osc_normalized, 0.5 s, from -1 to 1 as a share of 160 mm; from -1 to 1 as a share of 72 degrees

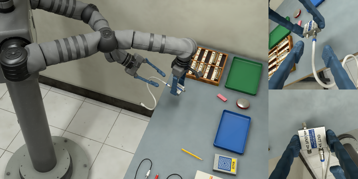R 718 -221 925, -3 3 -100, -72 -70 0, 54. L 639 -172 947, 79 -31 -53, -61 -38 -69, 40. Camera 243 -1366 2241, 15 66 -74, 98 -21 2

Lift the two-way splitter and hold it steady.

[0.000, 0.000, 0.000, 0.000, 0.000, 0.000, 0.30, 0.020, -0.035, -0.011, 0.005, 0.001, 0.002, 0.35]
